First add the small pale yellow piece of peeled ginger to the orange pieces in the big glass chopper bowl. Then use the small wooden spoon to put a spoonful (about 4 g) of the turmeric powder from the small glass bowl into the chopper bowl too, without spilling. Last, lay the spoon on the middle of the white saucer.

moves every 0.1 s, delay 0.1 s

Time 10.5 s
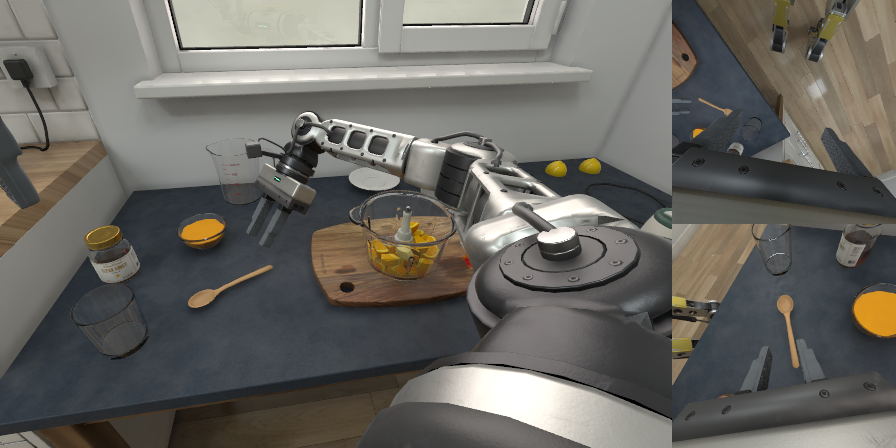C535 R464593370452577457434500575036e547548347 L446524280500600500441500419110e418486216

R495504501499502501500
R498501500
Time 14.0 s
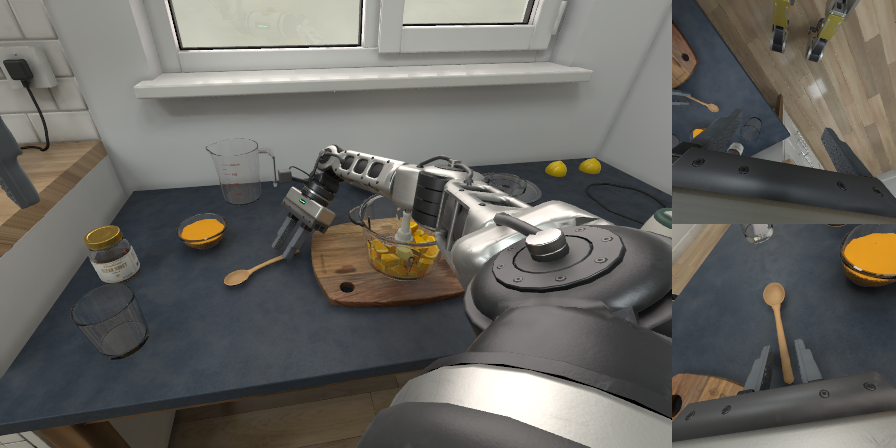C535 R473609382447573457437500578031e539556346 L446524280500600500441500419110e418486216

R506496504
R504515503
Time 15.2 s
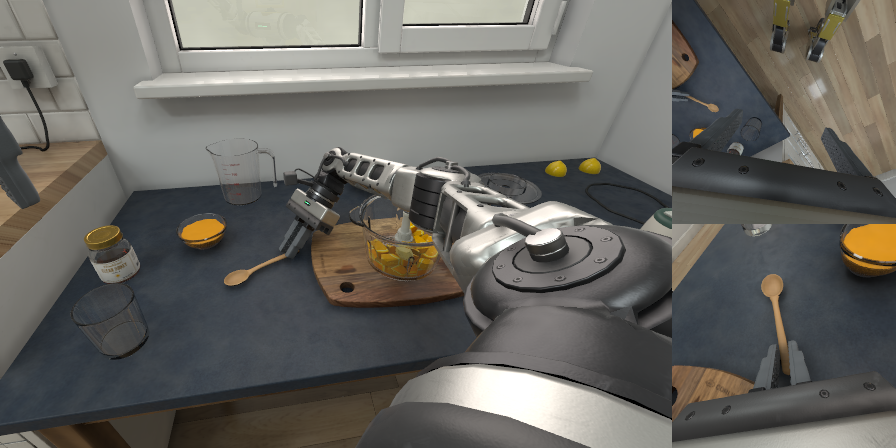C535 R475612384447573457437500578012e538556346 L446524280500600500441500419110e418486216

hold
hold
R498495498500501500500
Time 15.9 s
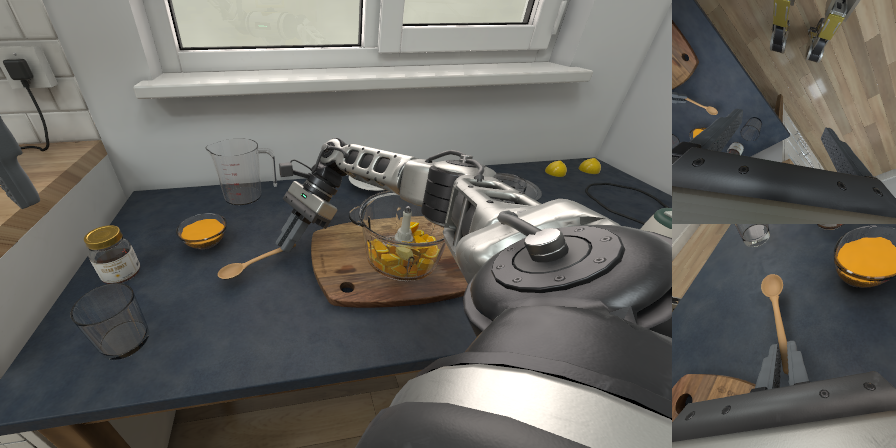C535 R473605383447575461441501581012e543554346 L446524280500600500441500419110e418486216

R499472500501515492500
R500477502501516491500
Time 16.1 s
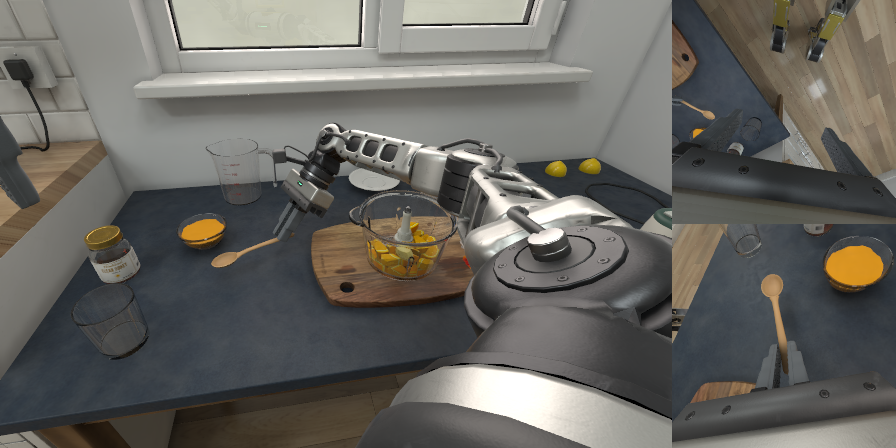C535 R473599382447578467450503587012e548550346 L446524280500600500441500419110e418486216

R499480503501517491500
R497482502501517491500
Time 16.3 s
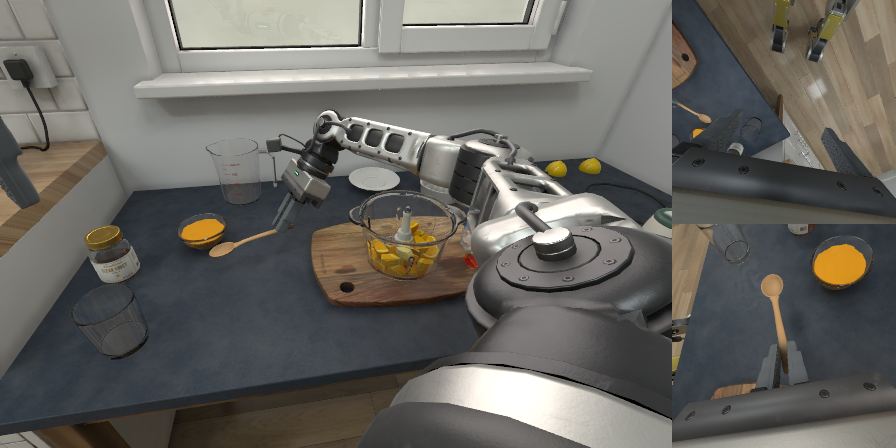C535 R473594383449582474461505592012e551547346 L446524280500600500441500419110e418486216

R496483501501517491500
R494484502502517491500
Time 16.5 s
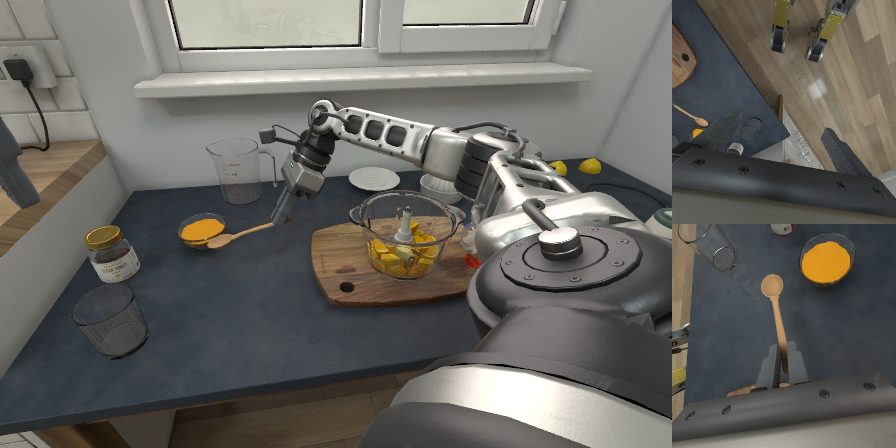C535 R472590383452586481474507596012e553545346 L446524280500600500441500419110e418486216

R493485502502517491500
R491487501501517491500
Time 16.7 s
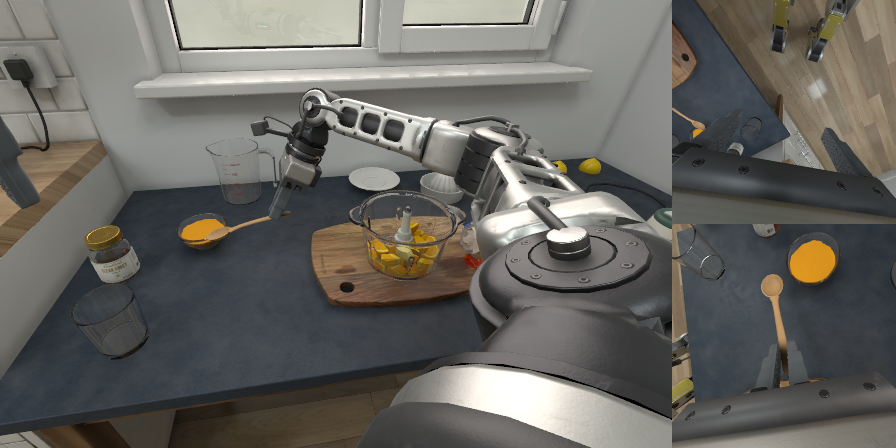C535 R471586384456589488486506599012e552543346 L446524280500600500441500419110e418486216

R489488501501516491500
R487490502501516491500
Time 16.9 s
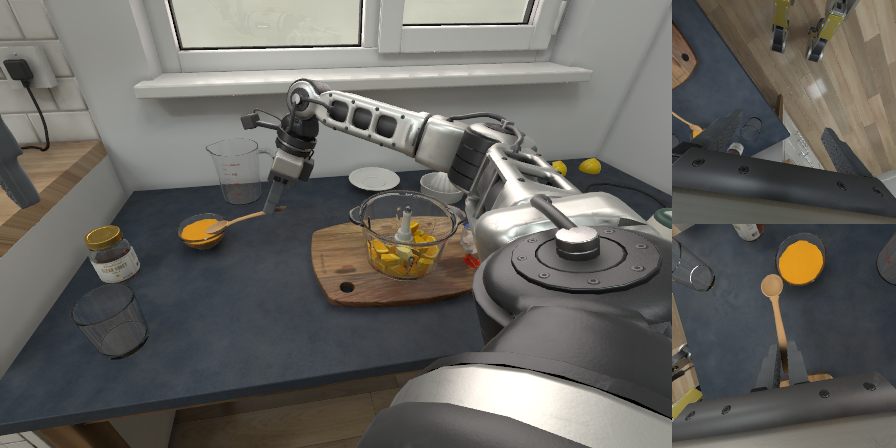C535 R469584384461592494499506600012e550542347 L446524280500600500441500419110e418486216

R486491502502517491500
R485492502502517491500
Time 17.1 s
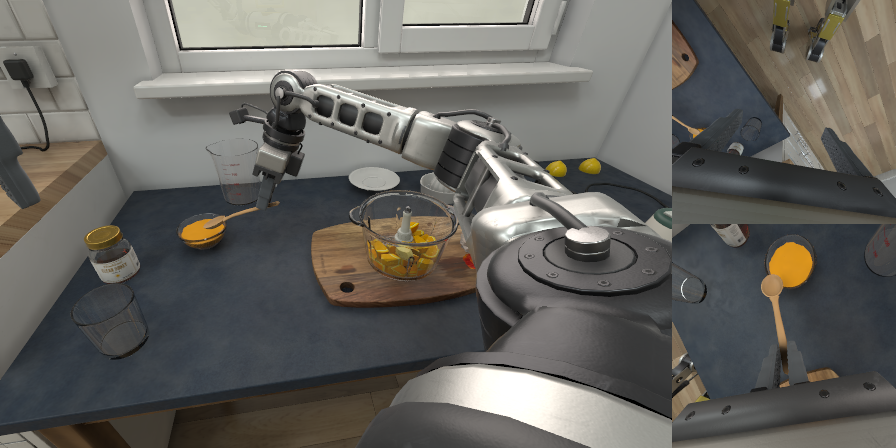C535 R466581384467594499512505599012e546542348 L446524280500600500441500419110e418486216

R484494502502516491500
R486496502501513493500
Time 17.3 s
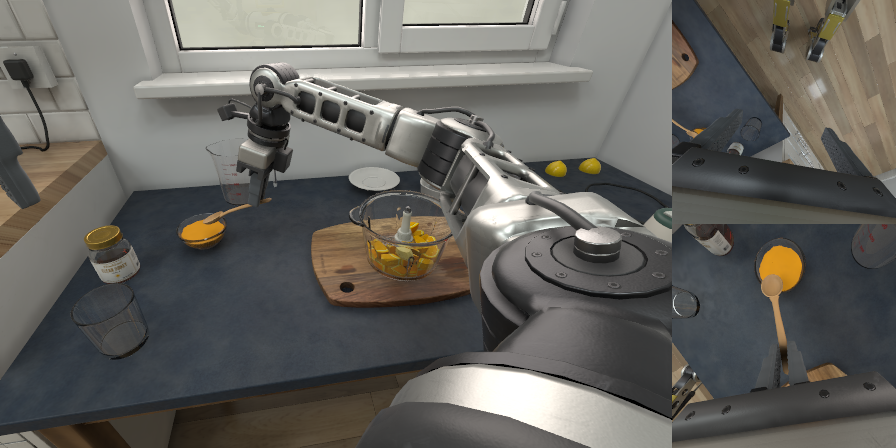C535 R462580385474596505524502597012e541542349 L446524280500600500441500419110e418486216

R489498501501509495500
R495499501500505497500
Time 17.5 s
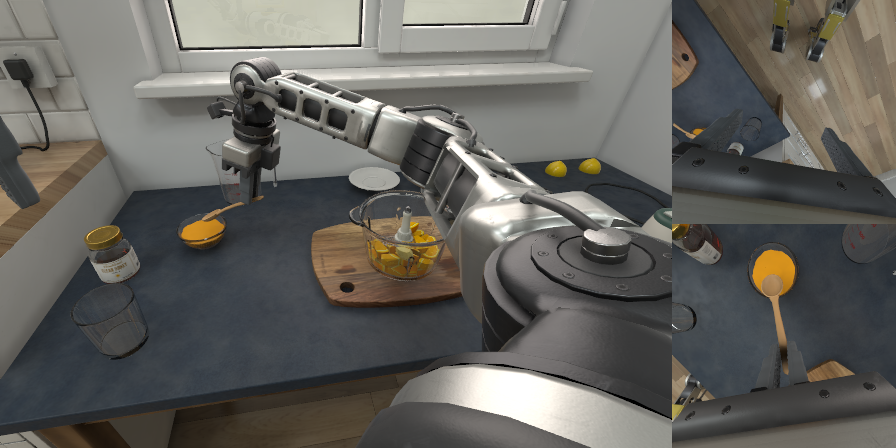C535 R460579385479597508533500594012e535541349 L446524280500600500441500419110e418486216

hold
R500500500
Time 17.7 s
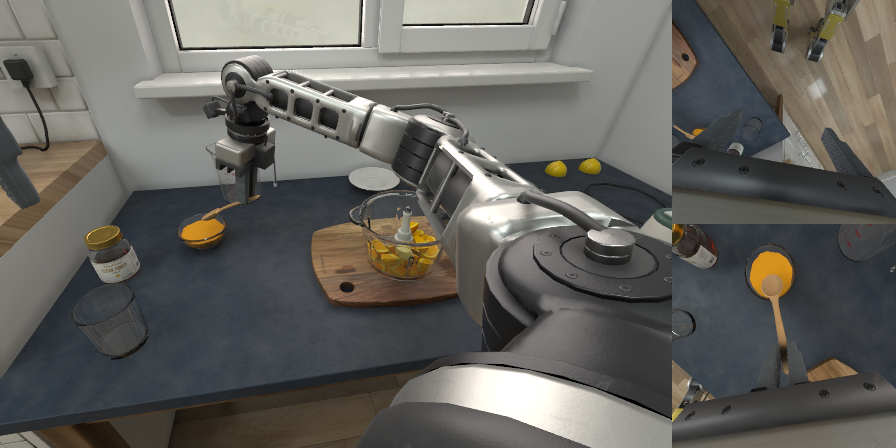C535 R459579385481598508536499593012e532541350 L446524280500600500441500419110e418486216

hold
hold
R498500501499500497500
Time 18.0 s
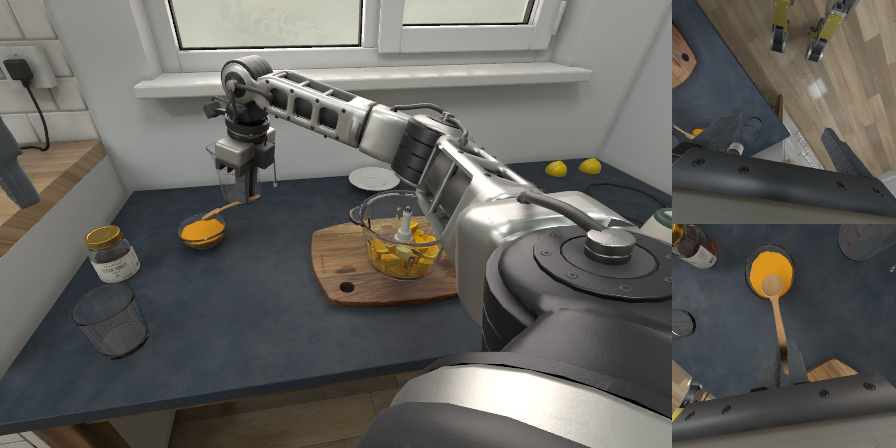C535 R459579385481598508536499593012e532541350 L446524280500600500441500419110e418486216

R495500502498500493500
R490501504496500489500
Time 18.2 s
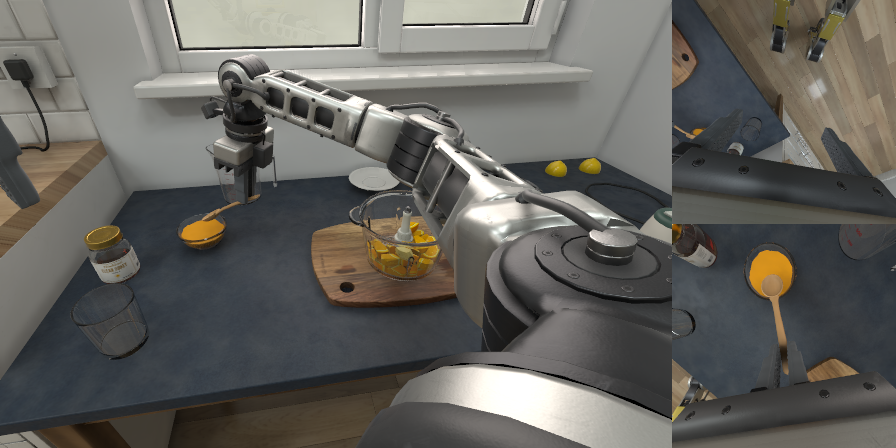C535 R458579386484598507536499593012e531541350 L446524280500600500441500419110e418486216

R487502504495500486500
R487506503496500489500
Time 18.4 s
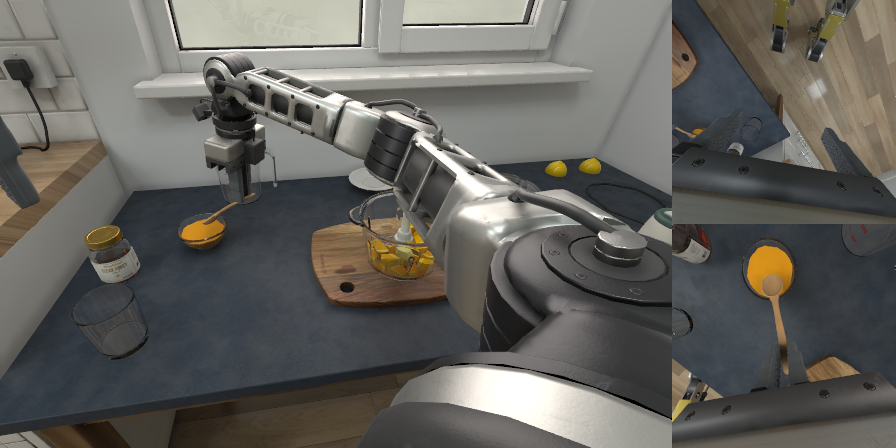C535 R456579387493600503536500593012e523539349 L446524280500600500441500419110e418486216

R490512503498500495500
R493516504
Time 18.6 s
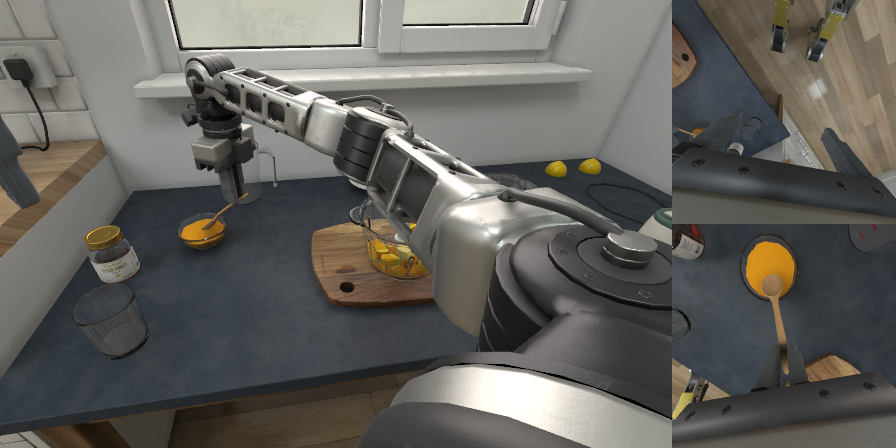C535 R453581387500600500536500593012e513538347 L446524280500600500441500419110e418486216

R494517503501500502500
R494517502502500505500
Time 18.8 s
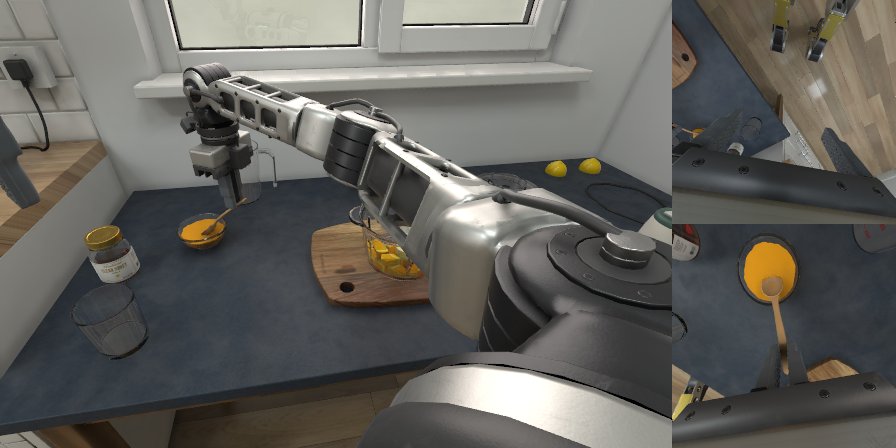C535 R451584388500600500536500593012e510538346 L446524280500600500441500419110e418486216

R496517502503500508500
R498516502505500513500
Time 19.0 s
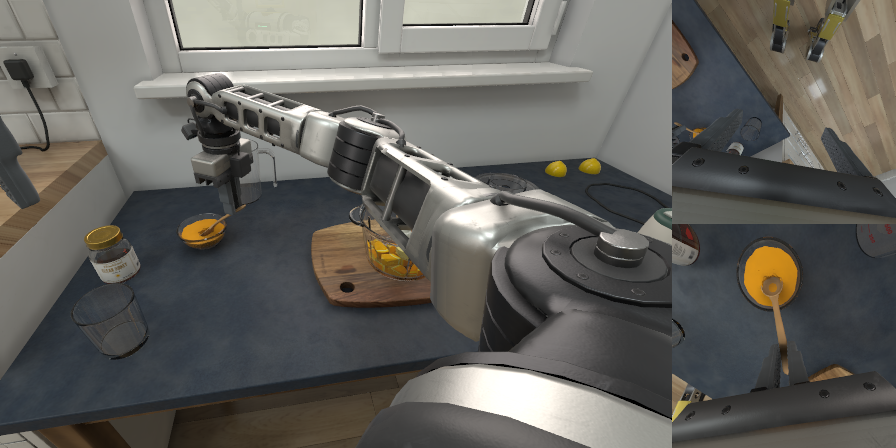C535 R450588388496600502536499593012e511540347 L446524280500600500441500419110e418486216

R499515501506500516500
R502512499506500517500
